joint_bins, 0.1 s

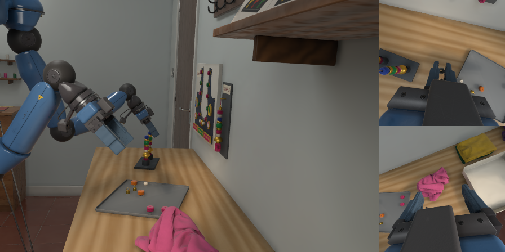R joints 3 10 138 2 -103 -1, 536 -230 316, 70 0 -71, 0 -100 0, 94. L joints 39 16 109 15 -93 -22, 530 504 203, 56 12 -82, 21 -98 0, 16. Torso joints 711. Camera 720 -1113 515, -2 99 -16, 100 3 5

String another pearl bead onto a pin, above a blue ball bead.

128 128 128 128 128 128 255 137 134 124 130 125 125 0 128
